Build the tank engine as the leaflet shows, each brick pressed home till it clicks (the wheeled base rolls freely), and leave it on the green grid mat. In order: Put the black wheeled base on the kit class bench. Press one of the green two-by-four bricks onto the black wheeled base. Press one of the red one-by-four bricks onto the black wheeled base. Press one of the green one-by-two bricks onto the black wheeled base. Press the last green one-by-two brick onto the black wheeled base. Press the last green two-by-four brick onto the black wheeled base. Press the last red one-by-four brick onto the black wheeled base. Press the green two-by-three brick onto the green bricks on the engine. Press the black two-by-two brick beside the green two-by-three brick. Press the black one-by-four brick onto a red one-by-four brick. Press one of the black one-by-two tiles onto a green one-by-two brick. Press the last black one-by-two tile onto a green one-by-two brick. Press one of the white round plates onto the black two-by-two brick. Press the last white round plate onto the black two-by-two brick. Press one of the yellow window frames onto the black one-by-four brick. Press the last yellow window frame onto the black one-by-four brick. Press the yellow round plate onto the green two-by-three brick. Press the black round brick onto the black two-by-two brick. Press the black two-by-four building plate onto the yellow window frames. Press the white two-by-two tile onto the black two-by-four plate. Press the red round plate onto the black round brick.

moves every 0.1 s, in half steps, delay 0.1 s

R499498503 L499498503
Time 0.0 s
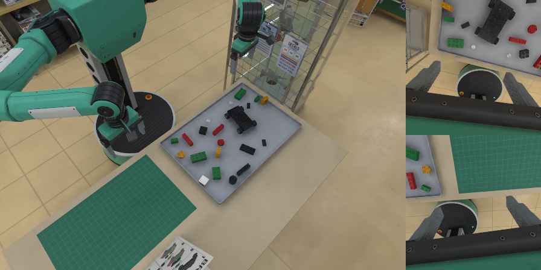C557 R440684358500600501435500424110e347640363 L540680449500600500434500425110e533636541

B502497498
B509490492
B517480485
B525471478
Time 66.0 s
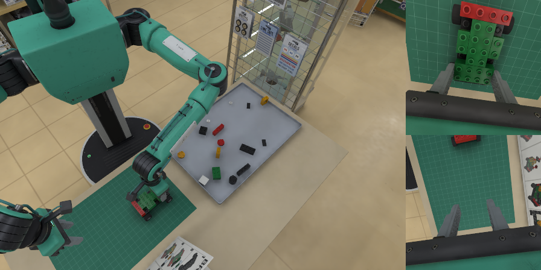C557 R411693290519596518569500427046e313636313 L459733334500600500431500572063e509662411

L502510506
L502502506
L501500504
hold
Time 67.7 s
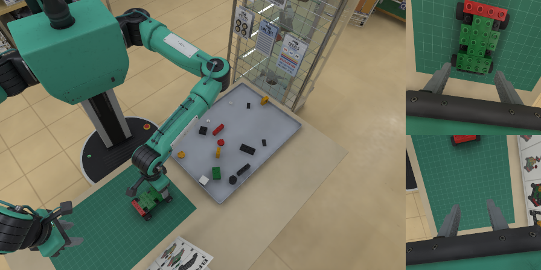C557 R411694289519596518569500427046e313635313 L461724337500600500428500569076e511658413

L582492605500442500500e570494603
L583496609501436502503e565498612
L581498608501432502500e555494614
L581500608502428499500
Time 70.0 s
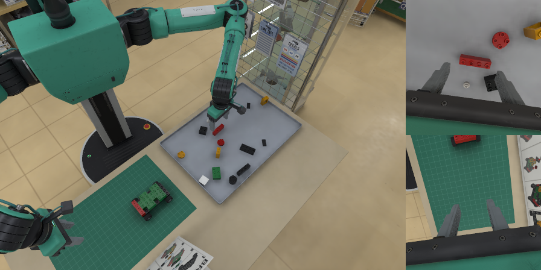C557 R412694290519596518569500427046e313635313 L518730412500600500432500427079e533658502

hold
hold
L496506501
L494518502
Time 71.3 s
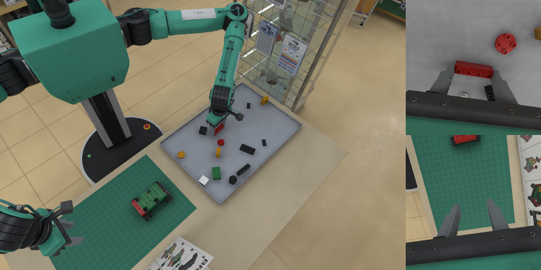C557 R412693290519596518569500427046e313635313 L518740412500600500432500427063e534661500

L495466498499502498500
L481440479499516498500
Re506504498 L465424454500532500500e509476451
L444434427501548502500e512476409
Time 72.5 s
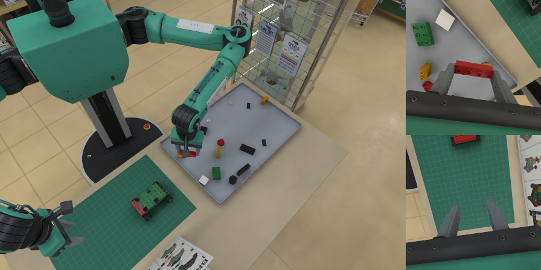C557 R412693290519596518569500427046e313635313 L485720367500600501403500525063e530653447

L429502405498560501500e446508394
L440510424498546501500e449510413
L455512440498532501500
L470518460498520501500
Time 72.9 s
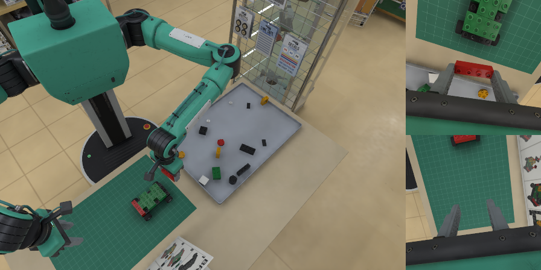C557 R411693289519596518569500427046e313635313 L470721346500600501424500564063e519654424

L482516475498512501500
L492516490
L500510500
hold
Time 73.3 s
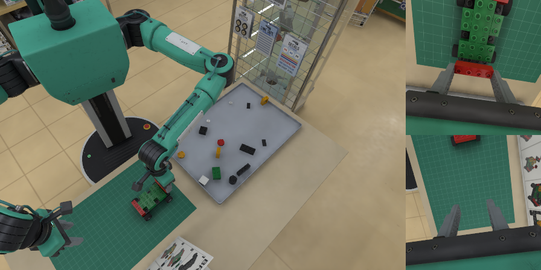C557 R411694289519596518569500427046e313636313 L465725339500600500431500572063e514657417

hold
L501498502
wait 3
L501498504
L502498506
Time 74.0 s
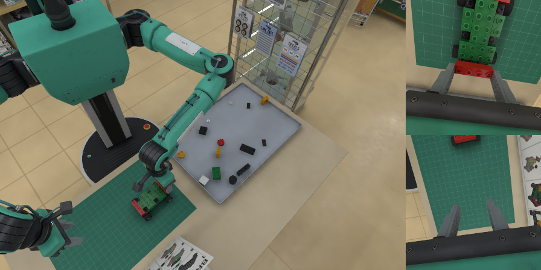C557 R411694289519596518569500427046e313636313 L465726339500600500431500572063e514658417

hold
hold
hold
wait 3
Re507490497 L499504503e496498495
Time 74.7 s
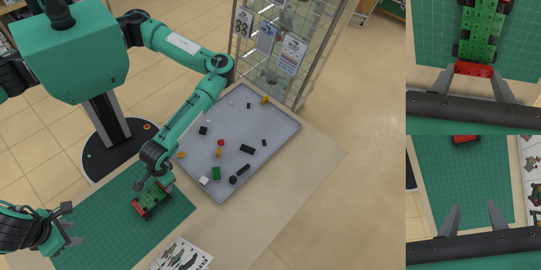C557 R411694289519596518569500427046e313636313 L465726340500600500431500572063e515658417

L498512501500502500500
L498518501
L499522503
L500516500
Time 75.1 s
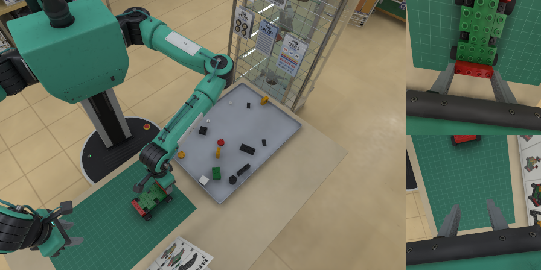C557 R411694290519596518569500427046e313634313 L465729340500600500431500573063e514658417

L498510501
L499506503
L500506504
L501508504
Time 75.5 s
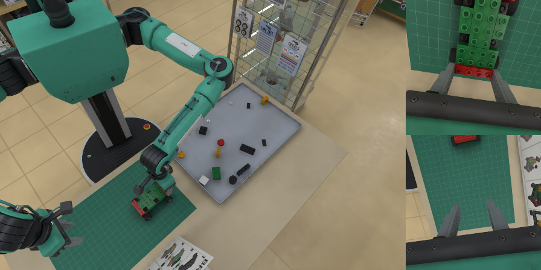C557 R411694289519596518569500427046e313634313 L465732339500600500432500573063e514660416

L501510502
L501514504
L501516504
L501514504
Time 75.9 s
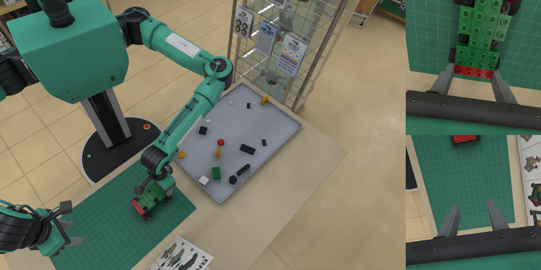C557 R411694290519596518569500427046e313634313 L465733339500600500431500573063e514661416

L501512504
L501506504
L501500504
hold
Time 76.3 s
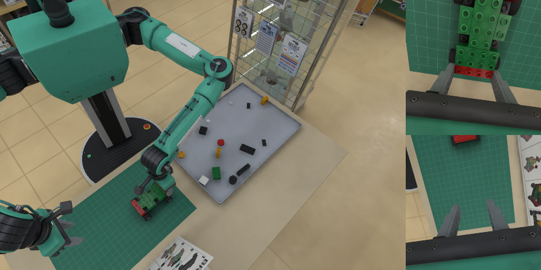C557 R411694289519596518569500427046e313634313 L465733339500600500431500573063e514661417

hold
hold
hold
hold
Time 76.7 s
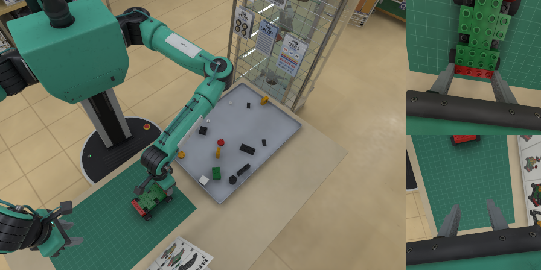C557 R411694289519596518569500427046e313634313 L465733339500600500432500573063e514661416

L499500503500500500510
L501500502500500500507
L501496502
L501478504
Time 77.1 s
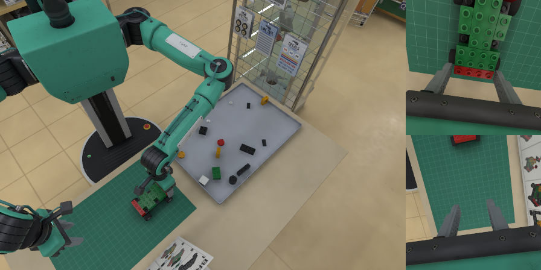C557 R411694289519596518569500427046e313634313 L465733339500600500432500573070e514661416

L504458505500498500500
Re506504498 L519434510500492500500e511464513
L541420518500482500500e522458530
L581440531500464500500e535468551
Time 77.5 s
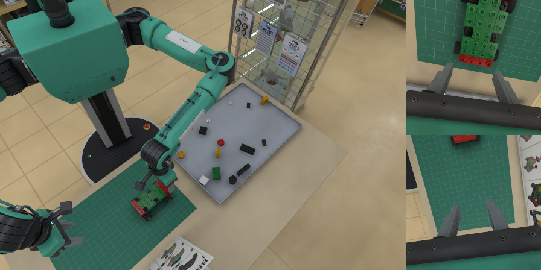C557 R411694289519596518569500427046e313634313 L468722341500600500428500570070e515656418

L610476541500448500476e544486569
L623498546500440500500
L625506546500436500500
L621522545500436500500
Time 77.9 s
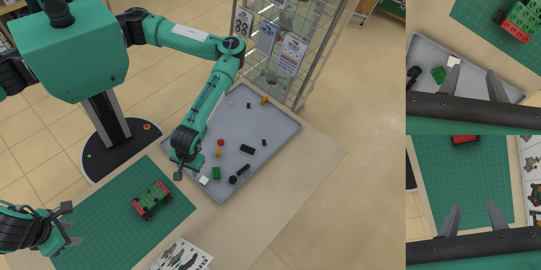C557 R412693289519596518569500427046e313634313 L491718349500600500407500536046e524652433

L613532542500442500500e524514557
L588542532500456500500
L556544521500470500500
L528536511499484498500
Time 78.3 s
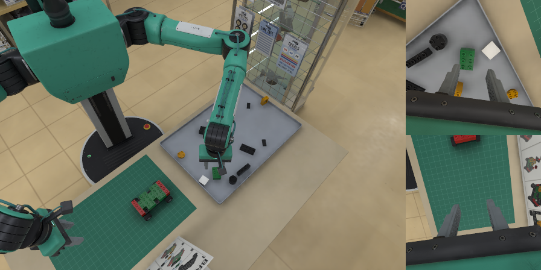C557 R412693290519596518569500427046e313634313 L513726357499600500400499498046e530655447

L510522505499494498500
hold
L499500503
hold
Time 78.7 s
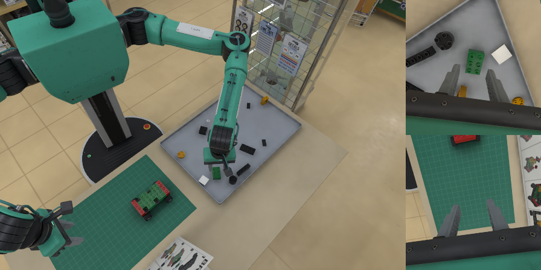C557 R412694290519596518569500427046e313635313 L516730358500600500400500493046e531658448

hold
L498498501
hold
L497498499
hold
L498498501
hold
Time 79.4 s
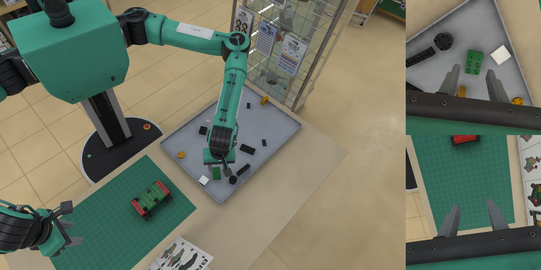C557 R412694290519596518569500427046e313635313 L515730357500600500400500493046e531658448

hold
L499506503
L499518503
L499534503
L499544503
L499538503
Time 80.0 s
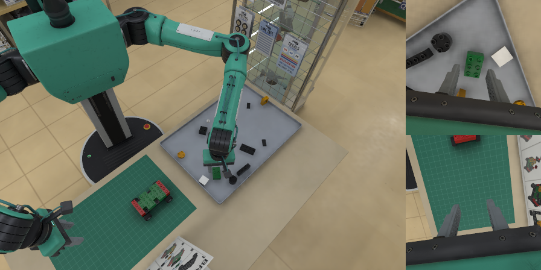C557 R411694290519596518569500427046e313635313 L515734358500600500400500493046e531660447

L498520501500500500460
L498506501500500500460
L498500501500500500469
Le498498494
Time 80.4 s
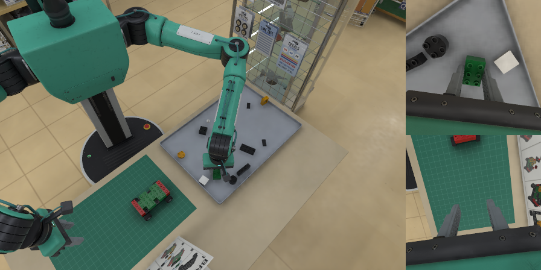C557 R412694290519596518569500427046e313634313 L515740358500600500400500493031e530663447

L499496503
L499482503
L496460501
L483428496500506500500
